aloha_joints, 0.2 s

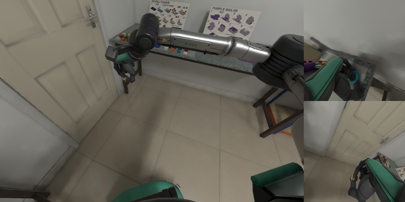R joints 96 39 -85 107 -111 64 -143, 519 -17 191, 0 0 -100, 82 57 0, 9, tips 17 29 106, 18 63 108, 6 44 66, -10 41 58, -21 41 53. L joints 67 74 -83 44 60 -66 94, 369 783 -4, 0 0 -100, 33 -94 0, 21, tips 16 -21 106, 17 -72 107, 6 -44 74, -10 -40 66, -22 -39 59. Torso joints 241. Base. Head -14 42. Camera 135 -20 490, 63 -18 -76, -24 -97 3
[1.167, 1.284, -1.450, 0.774, 1.050, -1.146, 1.640, 0.22, 0.016, -0.021, 0.106, 0.017, -0.072, 0.107, 0.006, -0.044, 0.074, -0.010, -0.040, 0.066, -0.022, -0.039, 0.059, 1.682, 0.681, -1.477, 1.871, -1.937, 1.118, -2.492, 0.10, 0.017, 0.029, 0.106, 0.018, 0.063, 0.108, 0.006, 0.044, 0.066, -0.010, 0.041, 0.058, -0.021, 0.041, 0.053, 0.241, 0.000, 0.000, 0.000, -0.245, 0.734]

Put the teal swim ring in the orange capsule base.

[1.175, 1.295, -1.446, 0.790, 1.046, -1.158, 1.638, 0.19, 0.016, -0.023, 0.105, 0.017, -0.069, 0.106, 0.006, -0.044, 0.071, -0.010, -0.040, 0.063, -0.021, -0.039, 0.057, 1.682, 0.681, -1.477, 1.871, -1.936, 1.118, -2.492, 0.06, 0.017, 0.031, 0.105, 0.018, 0.059, 0.106, 0.006, 0.045, 0.066, -0.010, 0.042, 0.058, -0.021, 0.041, 0.053, 0.241, 0.000, 0.000, 0.000, -0.244, 0.734]
